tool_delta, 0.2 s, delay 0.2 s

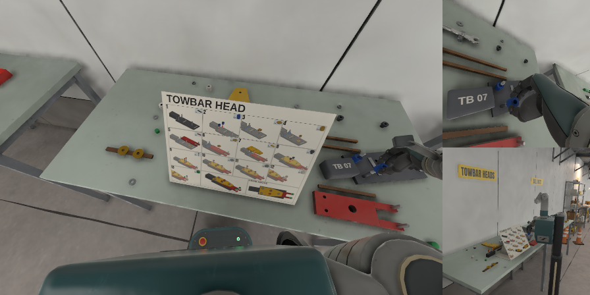R 486 441 193, 1 100 -1, 58 1 82, 14, tips 16 31 124, 24 60 126, 6 60 125, -10 43 56, -22 42 50. Base. Head -3 59. Camera 538, 0 86 51, 100 0 0

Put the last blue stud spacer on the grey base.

R499501506495499500486t500521493i498489497m500488494r500500500l500500500
